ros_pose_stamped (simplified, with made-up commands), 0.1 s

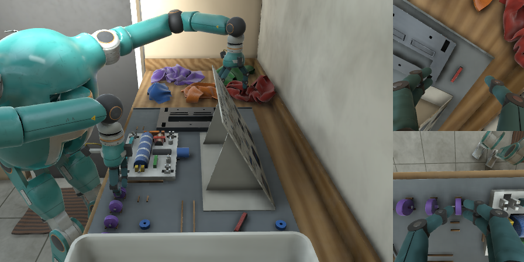R 449 -138 45, 0 -1 -100, -55 84 -1, 17, tips 0 -18 145, 12 17 146, -12 15 147. L 500 479 134, 0 0 -100, 52 86 0, 99, tips 0 59 146, 12 -58 146, -12 -58 147. Base. Camera 985 -627 606, -44 75 -49, 86 51 0
right_pose: {position: {x: 0.4494, y: -0.1379, z: 0.0454}, orientation: {x: 0.286, y: -0.958, z: 0.004, w: 0.002}}
right_gripper: {position: 0.0168}
right_thumb: {thumb_x: 0.0000, thumb_y: -0.0176, thumb_z: 0.1452}
right_index: {index_x: 0.0115, index_y: 0.0170, index_z: 0.1460}
right_middle: {middle_x: -0.0115, middle_y: 0.0154, middle_z: 0.1466}
left_pose: {position: {x: 0.4999, y: 0.4789, z: 0.1345}, orientation: {x: 0.268, y: 0.963, z: -0.001, w: 0.002}}
left_gripper: {position: 0.0994}
left_thumb: {thumb_x: 0.0000, thumb_y: 0.0589, thumb_z: 0.1457}
left_index: {index_x: 0.0115, index_y: -0.0577, index_z: 0.1465}
left_middle: {middle_x: -0.0115, middle_y: -0.0576, middle_z: 0.1468}
base: {forward: 0.0000, left: 0.0000, turn_left: 0.000}

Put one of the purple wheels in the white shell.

right_gripper: {position: 0.0092}
right_thumb: {thumb_x: 0.0000, thumb_y: -0.0136, thumb_z: 0.1452}
right_index: {index_x: 0.0115, index_y: 0.0143, index_z: 0.1461}
right_middle: {middle_x: -0.0115, middle_y: 0.0104, middle_z: 0.1466}
left_gripper: {position: 0.0997}
left_thumb: {thumb_x: 0.0000, thumb_y: 0.0591, thumb_z: 0.1457}
left_index: {index_x: 0.0115, index_y: -0.0579, index_z: 0.1470}
left_middle: {middle_x: -0.0115, middle_y: -0.0579, middle_z: 0.1468}
base: {forward: 0.0000, left: 0.0001, turn_left: 0.000}
